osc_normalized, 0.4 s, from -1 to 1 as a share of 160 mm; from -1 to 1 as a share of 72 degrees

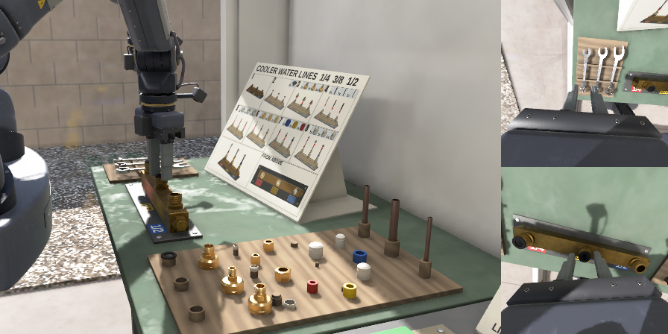R 380 155 856, -1 0 -100, 33 -95 0, 36. L 409 492 950, 0 0 -100, 0 -100 0, 24. Base. Camera 195 -843 1131, 34 91 -26, 94 -35 1

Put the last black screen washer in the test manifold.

[-0.023, -0.134, 0.135, 0.000, 0.000, 0.000, 0.35, 0.000, 0.000, 0.000, 0.000, 0.000, 0.000, 0.57, 0.000, 0.000, 0.000]
